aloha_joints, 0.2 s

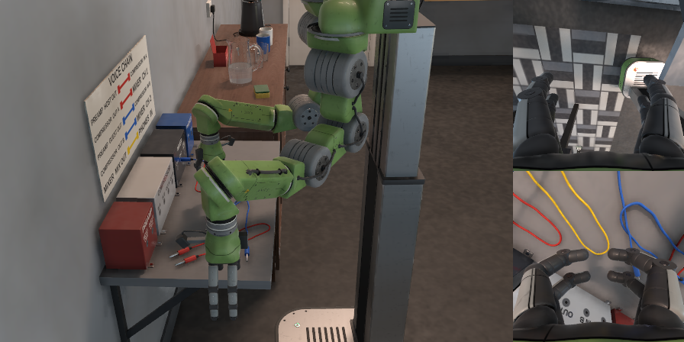R joints -13 -32 70 66 129 132 13, 419 -154 81, 0 -1 -100, -65 76 -1, 24, tips 18 -20 131, 18 20 131, -18 20 130, -18 -20 131. L joints 54 -16 86 42 119 150 155, 331 503 210, 0 0 -100, 0 -100 0, 126, tips 18 74 147, 18 -74 147, -18 -74 147, -18 74 147. Torso joints 739. Base. Camera 237 1368 962, 2 -87 -48, -100 -1 -3
[0.936, -0.272, 1.498, 0.736, 2.077, 2.622, 2.702, 1.00, 0.018, 0.074, 0.147, 0.018, -0.074, 0.147, -0.018, -0.074, 0.147, -0.018, 0.074, 0.147, -0.221, -0.561, 1.225, 1.155, 2.258, 2.309, 0.228, 0.19, 0.018, -0.020, 0.131, 0.018, 0.020, 0.131, -0.018, 0.020, 0.130, -0.018, -0.020, 0.131, 0.739, 0.000, 0.000, 0.000]

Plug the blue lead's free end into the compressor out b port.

[0.936, -0.270, 1.487, 0.742, 2.083, 2.616, 2.708, 1.00, 0.018, 0.074, 0.147, 0.018, -0.074, 0.147, -0.018, -0.074, 0.147, -0.018, 0.074, 0.147, -0.365, -0.548, 1.210, 1.131, 2.304, 2.260, 0.189, 0.19, 0.018, -0.020, 0.131, 0.018, 0.020, 0.131, -0.018, 0.021, 0.131, -0.018, -0.020, 0.130, 0.741, 0.000, 0.000, 0.000]
